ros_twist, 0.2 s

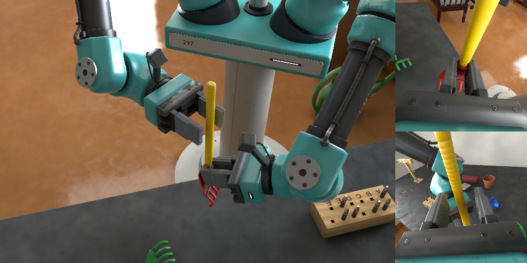R 677 52 1020, 41 91 -1, 91 -41 0, 45. L 679 65 902, 0 -95 -30, -100 0 1, 17. Camera 1173 196 1544, -66 -21 -72, -31 95 1

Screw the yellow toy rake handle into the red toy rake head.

right_twist: {linear: {x: -0.003, y: -0.001, z: 0.079}, angular: {x: -0.37, y: 0.08, z: 0.26}}
right_gripper: {position: 0.045}
left_twist: {linear: {x: 0.000, y: 0.000, z: 0.000}, angular: {x: 0.00, y: 0.00, z: 0.00}}
left_gripper: {position: 0.000}
